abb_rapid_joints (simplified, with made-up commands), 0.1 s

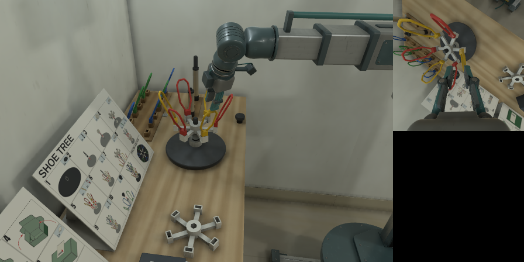R joints -10 92 86 87 -21 -84 -21, 719 33 278, 20 -32 -92, -49 79 -38, 24. Torso joints 705. Base. Camera 652 834 749, 12 -80 -59, -99 -14 -1
MoveAbsJ [-9.7,92.1,85.9,86.8,-20.7,-83.6,-21.3], v10, fine, tool0;
g_MoveTo 24.0;
Set_torso [705.2];
Set_base [0.0,0.0,0.0];

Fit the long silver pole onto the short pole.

MoveAbsJ [-4.5,94.3,90.8,91.6,-18.3,-84.9,-24.5], v300, fine, tool0;
g_MoveTo 36.0;
